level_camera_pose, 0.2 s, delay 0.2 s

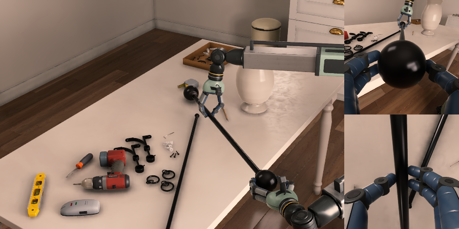R 110 1051 1840, -18 97 -18, -95 -21 -21, 15, tips 0 -16 145, 12 16 147, -12 16 147. L 252 980 1271, -25 14 96, 97 0 25, 64, tips 0 42 145, 12 -39 147, -12 -39 147. Camera 1127, -2 50 87, 100 4 0
R528763710482597482405479479015t500500500i500500500m500500500 L563745568475514596597500525064t500500500i500500500m500500500

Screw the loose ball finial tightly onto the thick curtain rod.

R528763710483597482405479479022t500497500i500503500m500503500 L563745568473514595596500527049t500469493i500528494m500528494
